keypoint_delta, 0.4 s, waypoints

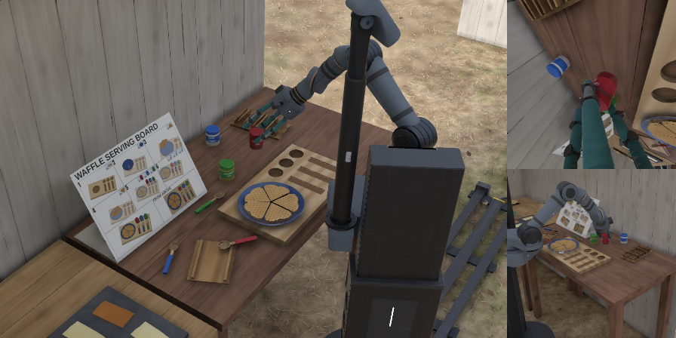R 7 1349 1982, -71 71 1, 71 71 0, 59. Base. Camera 1468, 0 61 79, 100 0 0

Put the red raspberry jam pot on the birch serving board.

R552493429504503467497497482 B500500500
